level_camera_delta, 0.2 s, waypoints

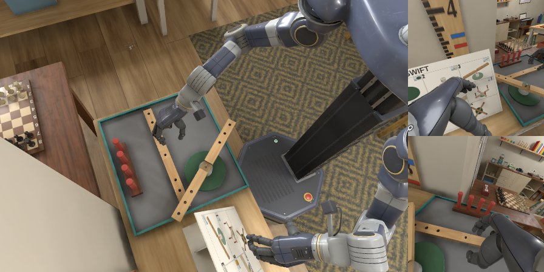R -73 877 363, 7 94 -32, -98 0 -22, 43, tips 15 18 124, 24 76 125, 6 76 125, -10 40 66, -22 39 60. L 208 775 60, -19 88 43, 91 0 41, 96, tips 15 12 123, 21 -106 124, 4 -106 125, -13 -107 122, -28 -104 102. Base. Camera 985, 4 92 39, 100 -4 0

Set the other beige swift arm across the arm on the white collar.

R469514509501484500501t500499500i500500499m500501500r500500500l500500500 L500500499500500500500 B500500500
